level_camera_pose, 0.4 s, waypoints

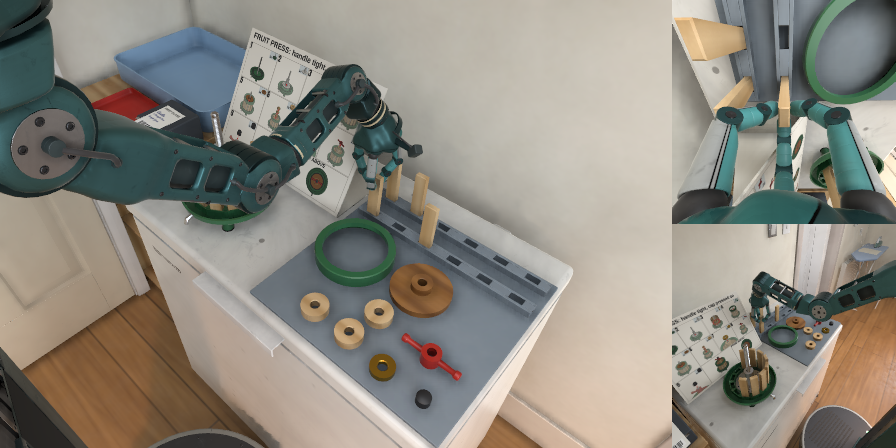R 86 675 811, 0 100 0, -96 0 -29, 12, tips 0 -15 152, 14 8 152, -10 6 151. Base. Camera 789, 1 71 71, 100 -1 0
R521669453500600500404500471012t500500500i500500500m500500500 B500500500

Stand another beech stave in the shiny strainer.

R521665453500600500404500471000t500504499i493496497m504498498
